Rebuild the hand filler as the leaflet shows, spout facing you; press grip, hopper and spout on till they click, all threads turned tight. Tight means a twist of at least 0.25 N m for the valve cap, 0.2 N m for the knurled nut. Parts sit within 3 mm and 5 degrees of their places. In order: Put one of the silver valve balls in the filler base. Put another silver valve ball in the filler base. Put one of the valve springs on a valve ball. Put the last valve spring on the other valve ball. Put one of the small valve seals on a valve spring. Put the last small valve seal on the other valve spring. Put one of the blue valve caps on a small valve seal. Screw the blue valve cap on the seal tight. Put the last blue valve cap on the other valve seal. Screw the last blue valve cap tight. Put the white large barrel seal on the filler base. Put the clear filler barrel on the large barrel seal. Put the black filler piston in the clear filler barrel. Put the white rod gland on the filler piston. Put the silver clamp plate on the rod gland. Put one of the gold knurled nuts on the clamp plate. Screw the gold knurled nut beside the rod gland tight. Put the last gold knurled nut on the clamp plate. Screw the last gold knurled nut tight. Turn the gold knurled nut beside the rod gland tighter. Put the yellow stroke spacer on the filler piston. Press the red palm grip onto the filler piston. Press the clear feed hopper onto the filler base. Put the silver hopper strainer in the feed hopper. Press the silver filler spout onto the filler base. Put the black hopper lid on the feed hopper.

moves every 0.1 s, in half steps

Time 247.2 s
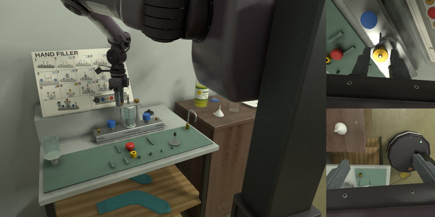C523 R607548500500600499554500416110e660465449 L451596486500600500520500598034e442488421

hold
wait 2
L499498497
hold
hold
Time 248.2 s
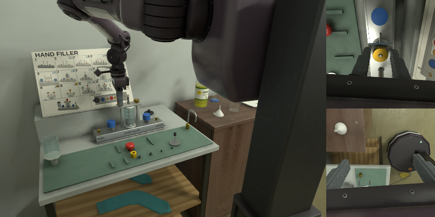C523 R607548500500600499554500416110e660465449 L451596486500600500457500590034e440492420

L499500497501390498500
L501498496500390500500
L501498496500390500500
L499500497500392500500
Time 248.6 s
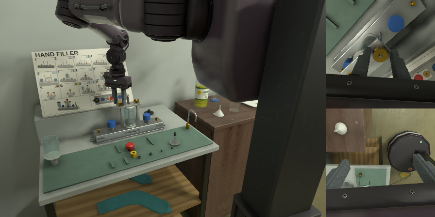C523 R607548500500600499554500416110e660465449 L451596485500600500404500528034e438497418

L501500498500392500500
L501498498500390500500
L501498498500390500500e502514504
L502498497500392500500e503504507
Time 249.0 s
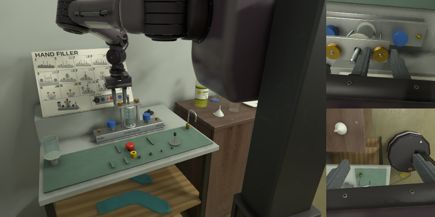C523 R607548500500600499554500416110e660465449 L451596485500600500415500448034e438501417

L502498497500392500500e504502505
L499498497502390501500e503498507
L499500497500390500500
L501500498500392500500e504508508
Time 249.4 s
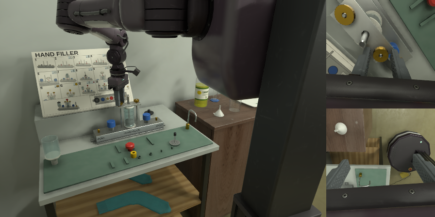C523 R607548500500600499554500416110e660464450 L451596485500600500482500402034e438502417

L499500497500390500500e503498509
L501496498500390500500
L501496498500390500500e506494509
L501500496500392500500
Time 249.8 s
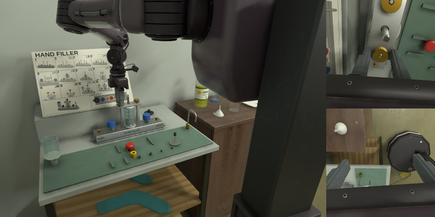C523 R607548500500600499554500416110e660465449 L451596486500600500561500421034e438501417

L499498497500392500500e504500508
L499500497500390500500
L500498500502390501500e504498508
L499500497501390498500
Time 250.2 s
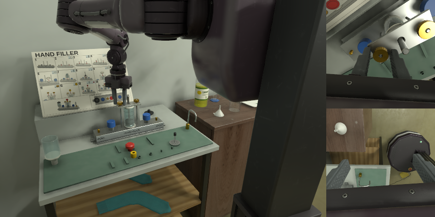C523 R607548500500600499554499416110e660465449 L451596486499600500600501492034e438501417

L501496498501390498500e503500502
L499500494500390500500e503496509
L501498498500392500500
L499500497500400500500
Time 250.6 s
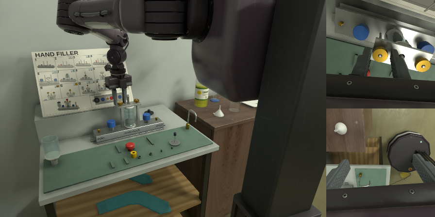C523 R607548500500600499554500416110e660465449 L451596486500600500573500568034e438502417

L499500497500436500500
L499498497
hold
L501498498501500498482
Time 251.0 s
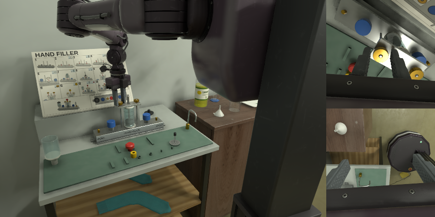C523 R607548500500600499554500416110e660465449 L451596486500600500559500580034e438504417

L501498498
hold
hold
hold
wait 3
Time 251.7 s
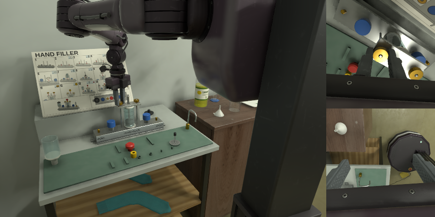C523 R607548500500600499554500416110e660465449 L451596486500600500559500581025e438504416

L501498498500544500500
L501498498500586500500e507486512
L501498498502598501500
L501498498502600501500
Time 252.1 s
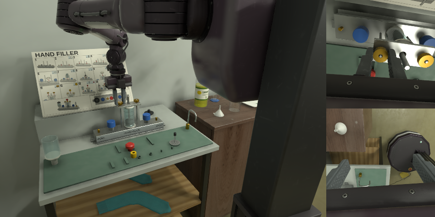C523 R607548500500600499554500416110e660465449 L451596486500600500591500541025e438501417

L501498498500600500500e507480512
L499498497499600502500
L499498497499600502500
L499498497500600500500
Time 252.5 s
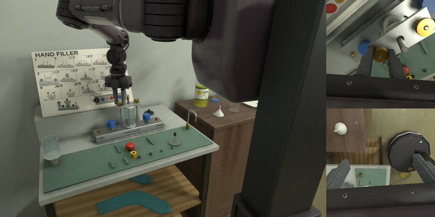C523 R607548500500600499554500416110e660465449 L451596486500600500594500466025e439497418

L499498497502600501500e511478512
L499498497502600501500
L499498497500600500500
L499498497500600500500e508494510
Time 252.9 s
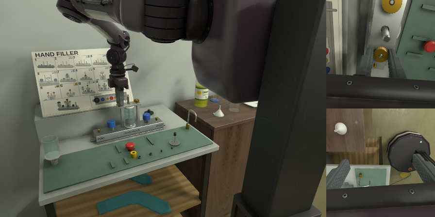C523 R607548500500600499554500416110e660465449 L451596486500600500544500410025e440493419

L499498497502600501500
L499498497502600501500e502504504
L499498497500600500500
L499498497500600500500e502504504
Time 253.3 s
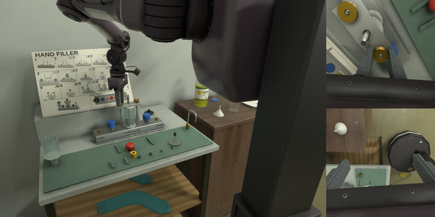C523 R607548500500600499554500416110e660465449 L451596485500600500470500405025e440492419

L499498497502600501500
L499498497502600501500e504500505
L499498497500600500500e502504504
L499498497500594500500e501510503
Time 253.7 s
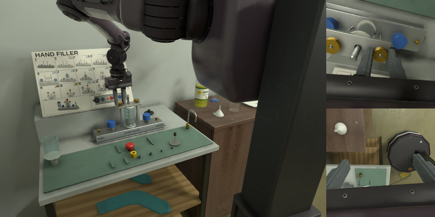C523 R607548500500600499554500416110e660465449 L451596485500600500412500452025e440492419

L499498497500558500500
L499498497500520500500
hold
hold
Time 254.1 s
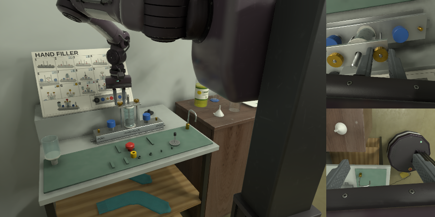C523 R607548500500600499554500416110e660465449 L451596485500600500403500477025e440493419

L499498497500530500500
L499498497500554500500
L499498497500538500500
L499498497502514501500
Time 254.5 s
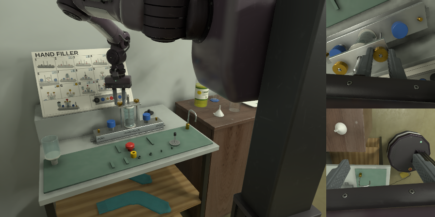C523 R607548500500600499554500416110e660465449 L451596485500600500400500501024e440492419

hold
hold
L499498497500530500500e506504509
L499498497500554500500e501510503
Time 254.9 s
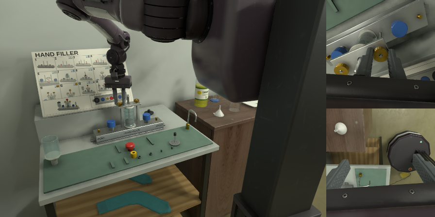C523 R607548500500600499554500416110e660465449 L451596485500600500401500512024e440492419

L499498497500538500500
L499498497500514500500
hold
hold
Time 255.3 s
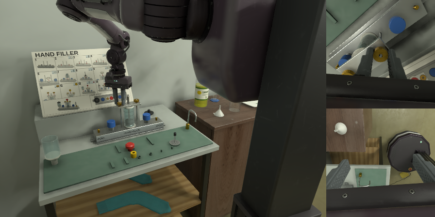C523 R607548500500600499554500416110e660465449 L451596485500600500404500528024e440493419

L499498497500538500500
L499498497500574500500e502504504
L499498497500588500500
L499500497500582500500e504500505
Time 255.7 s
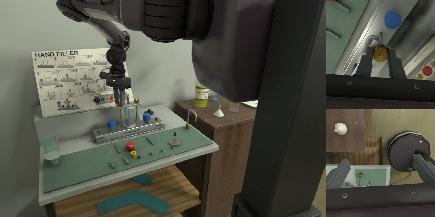C523 R607548500500600499554500416110e660465449 L451596485500600500425500566025e440492419

L499500497502552501500
hold
L501498498500504500500
hold
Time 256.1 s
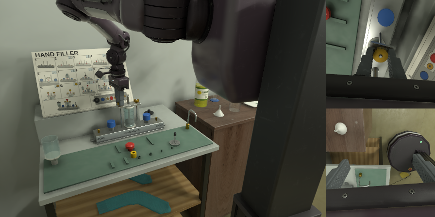C523 R607548500500600499554500416110e660465449 L451596485500600501441500581024e440492419

L501498498500508500500
L501498498500538500500e506502509
L499498497500570500500e504508508
L499500497500586500500
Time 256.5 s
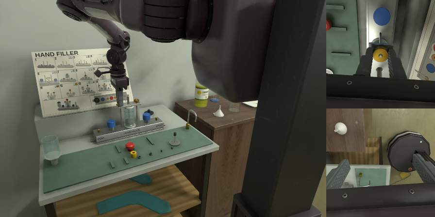C523 R607548500500600499554500416110e660465449 L451596485500600500465500594025e440492419

L499500497500582500500
L501498498500550500500
L499498497500520500500
hold
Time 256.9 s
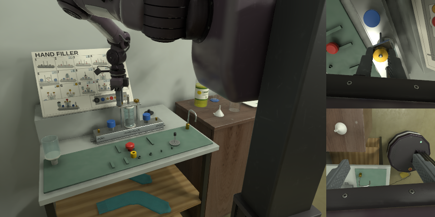C523 R607548500500600499554500416110e660465449 L451596485500600500504500600025e441491420

hold
L499498497500500500510
hold
hold
hold
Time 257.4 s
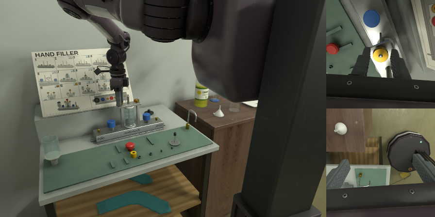C523 R607548500500600499554500416110e660465449 L451596485500600500504500600035e441491420

L499498497500494500500
L501500498500456500500
L502500497500414500500
L501500496500396500500
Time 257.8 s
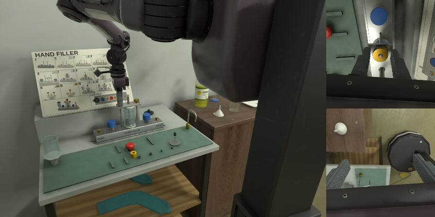C523 R607548500500600499554500416110e660465449 L451596485500600500461500592035e440493419

L499498497500394500500
L499498497500394500500
L499498497502402501500
L501500496502440501500
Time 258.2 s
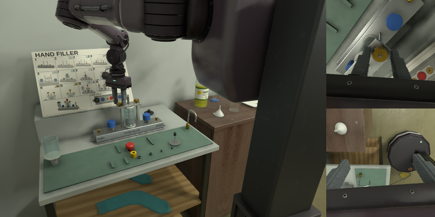C523 R607548500500600499554500416110e660465449 L451596485500600500409500542035e438498418

L502500497500480500500
L501498498
L501498498500500500481
hold
hold
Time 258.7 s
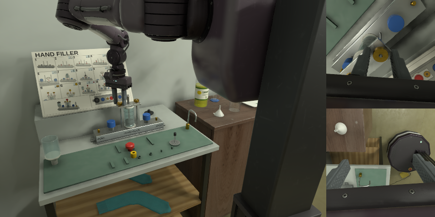C523 R607548500500600499554500416110e660465449 L451596485500600500407500538034e438498418

hold
hold
hold
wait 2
L499498497500540500500
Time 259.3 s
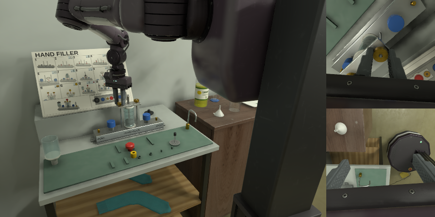C523 R607548500500600499554500416110e660465449 L451596485500600500409500541024e438498418

L499498497500578500500e508482510
L499498497500592500500
L501498498500594500500
L501498498500592500500
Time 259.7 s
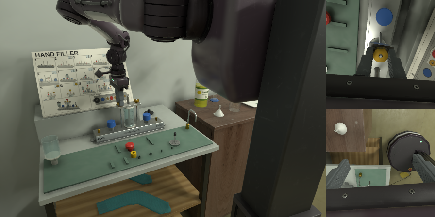C523 R607548500500600499554500416110e660465449 L451596485500600500456500590025e439494419

L499498497500586500510
L499498497500556500509
hold
hold
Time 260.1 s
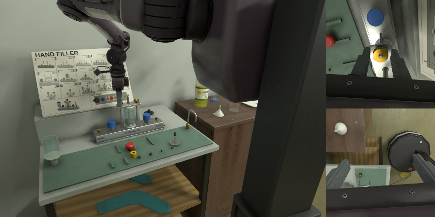C523 R607548500500600499554500416110e660465449 L451596485500600500487500599035e440492419

hold
hold
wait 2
L501478498
L501458498500492500500
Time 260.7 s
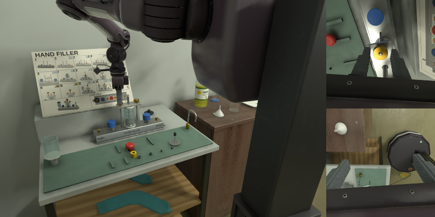C523 R607548500500600499554500416110e660465449 L451593486500600500486500599034e440491419

L507456500502466501500
L513464502500438500500
L514470504500426500500
L513476506500424500500e506500509
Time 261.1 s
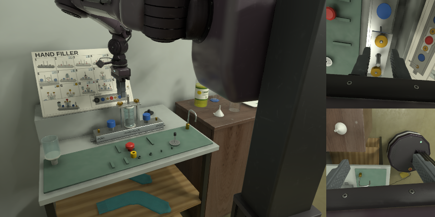C523 R607548500500600499554500416110e660465449 L453585487500600500443500582034e439490418

L514484504500424500500e506502509
L514488504500424500500e504508508
L515492503500424500500e508508513
L514494504500424500500e512498515
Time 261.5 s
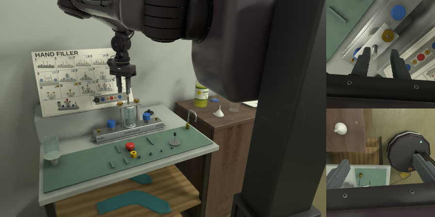C523 R607548500500600499554500416110e660465449 L456583488500600500407500537034e440491419

L514496504500424500500e512498515
L514498504500424500500e512498515
L514498504502424501500e509496511
L514498504502424501500
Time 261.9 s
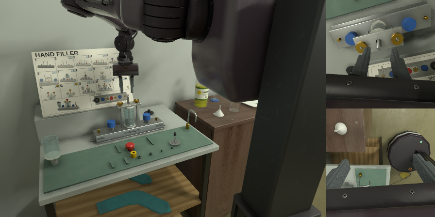C523 R607548500500600499554500416110e660465449 L459583490499600500402500480034e442490421

L514498504501424498500e510508514
L514500504501424498500e513500516
L514498504500424500500e512504515
L513498502500424500500e512504515
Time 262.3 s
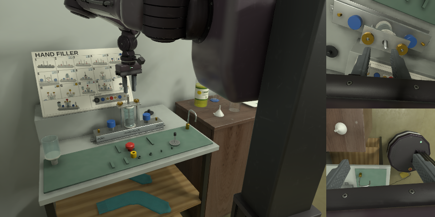C523 R607548500500600499554500416110e660465449 L463583491500600500430500429034e443490423

L512500503500422500500e511498512
L514500504500424500500e513504516
L514504504500424500500e515502517
L515508503500424500500e513506516
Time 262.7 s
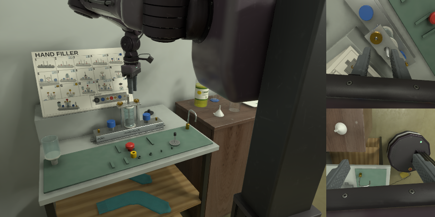C523 R607548500500600499554500416110e660465449 L466584493500600500481500402034e445490425

L514514504500424500500e510516514
L512524503500424500500e512518515
L511534502502434501500e515514517
L509542501500450500500e512520515
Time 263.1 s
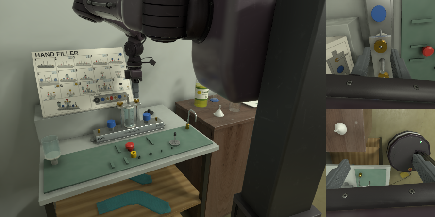C523 R607548500500600499554500416110e660465449 L468590494500600500533500405034e447493428

L504540501501472498500
L501532498501490498481
L499516497
hold
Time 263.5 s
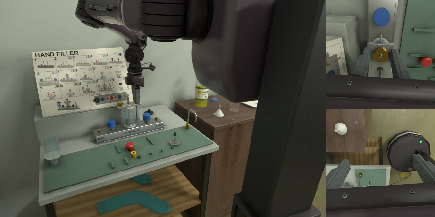C523 R607548500500600499554500416110e660465449 L469596495500600500541500409033e448497429

hold
hold
hold
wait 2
L499498497502540501500
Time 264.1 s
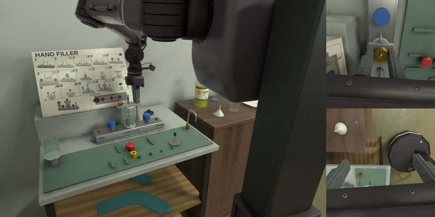C523 R607548500500600499554500416110e660465449 L469596494500600500541500409024e448497429

L499498497502582501500
L499498497500594500500
L499498497500594500500e513476509
L499498497502596501500
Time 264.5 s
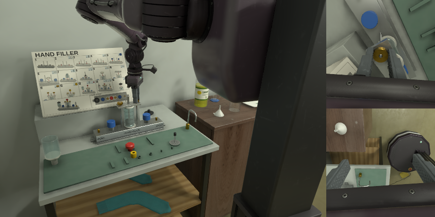C523 R607548500500600499554500416110e660466449 L469596494501600500476500403024e449493430

L499498497502596501500e511494509
L499498497500596500500
L499498497500596500500e509500508
L499498497500596500500e503502502
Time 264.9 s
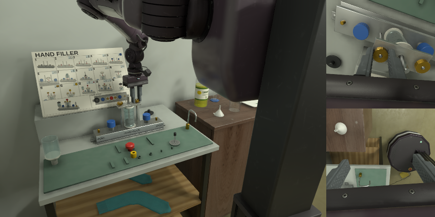C523 R607548500500600499554500416110e660465449 L469596494500600500417500444024e450491430

L499498497500594500500e506506506
L501498498502596501500e504506505
L501498498502590501500
L501498498500558500500e507504507
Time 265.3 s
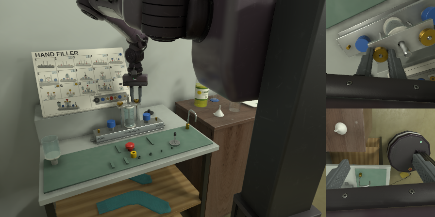C523 R607548500500600499554500416110e660465449 L469596494500600500400500510024e450491430

hold
hold
hold
L499498497500530500500
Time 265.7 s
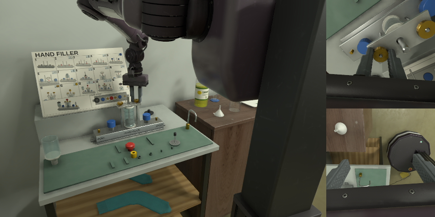C523 R607548500500600499554500416110e660465449 L469596494500600500402500519025e450492430

L499498497500556500500e502502501
L499498497500542500500
hold
hold
